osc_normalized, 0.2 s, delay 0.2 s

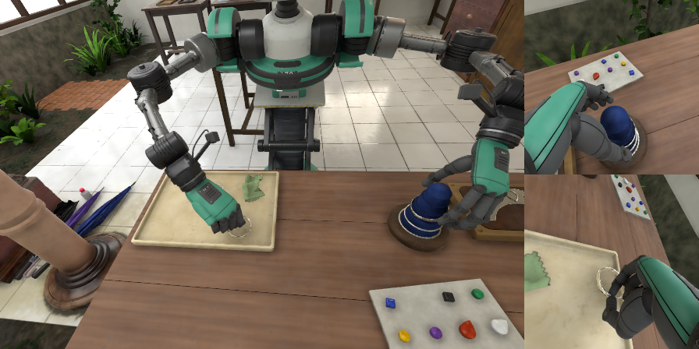R 644 -119 35, 0 -1 -100, 48 87 -1, 0, tips 18 38 106, 19 53 107, 7 45 63, -10 42 56, -22 42 51. L 607 320 106, -4 -46 -88, -100 -2 6, 81, tips 15 0 125, 21 -95 126, 4 -99 126, -13 -99 122, -28 -99 105. Base. Camera 951 39 515, -70 -14 -70, -11 99 -9

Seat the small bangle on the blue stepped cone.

[0.000, 0.000, 0.000, 0.000, 0.000, 0.000, 1.00, 0.000, 0.000, 0.000, 0.000, 0.000, 0.000, 0.000, 0.000, 0.000, 0.000, 0.000, 0.000, 0.000, 0.000, 0.000, 0.001, 0.001, -0.037, 0.000, 0.000, 0.000, -0.82, 0.000, 0.000, 0.000, 0.000, 0.000, 0.000, 0.000, 0.000, 0.000, 0.000, 0.000, 0.000, 0.000, 0.000, 0.000, 0.000, 0.000, 0.000]
